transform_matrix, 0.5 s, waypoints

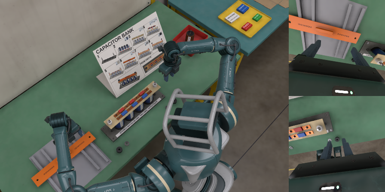R 357 -198 171, 0 0 -100, 3 -100 0, 33. L 435 365 136, -1 1 -100, 2 -100 -1, 98. Base. Camera -193 475 1394, 39 -35 -85, -69 -72 -1
right matrix: 1.000 0.026 -0.003 0.357 0.026 -1.000 -0.001 -0.198 -0.003 0.001 -1.000 0.171; gripper: 0.033
left matrix: 1.000 0.017 -0.014 0.435 0.017 -1.000 0.008 0.365 -0.014 -0.009 -1.000 0.136; gripper: 0.098
base: 0.000 0.000 0.000

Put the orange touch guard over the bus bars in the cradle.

right matrix: 1.000 0.026 -0.007 0.333 0.026 -1.000 -0.004 -0.228 -0.007 0.003 -1.000 0.171
left matrix: 1.000 0.008 -0.007 0.447 0.008 -1.000 0.013 0.426 -0.007 -0.013 -1.000 0.062
